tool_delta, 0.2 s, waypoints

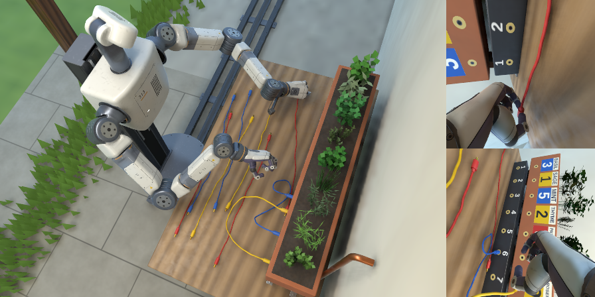R 40 1267 478, 37 67 -64, 87 0 50, 16, tips 17 25 106, 17 68 108, 6 44 74, -10 40 66, -21 39 59. L 216 1393 943, 26 67 69, -93 0 35, 3, tips 18 -33 106, 19 -58 108, 6 -44 63, -10 -42 56, -22 -41 51. Base. Camera 1422, -9 90 42, 99 10 0

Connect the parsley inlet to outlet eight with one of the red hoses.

R507510500504500503501t500499500i500500500m500500500r500500500l500500500 L478514514497500497497t500496498i501505497m500500500r500498499l500499499 B500500500
